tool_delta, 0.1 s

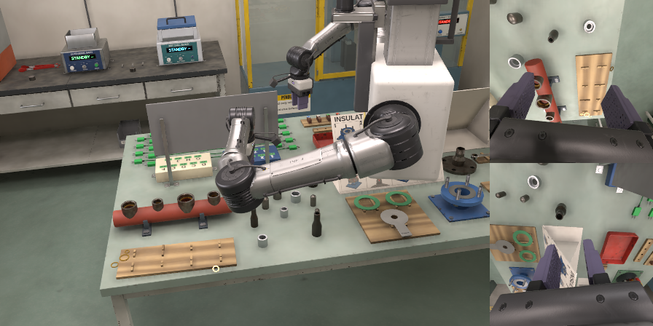R 163 707 1653, 0 100 0, -37 0 93, 34. L -43 774 1317, 0 100 0, -17 0 -99, 94. Base. Camera 1045, -3 50 87, 100 6 0

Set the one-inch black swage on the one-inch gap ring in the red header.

R500500500500500500500 L500500500500500500500 B496512440
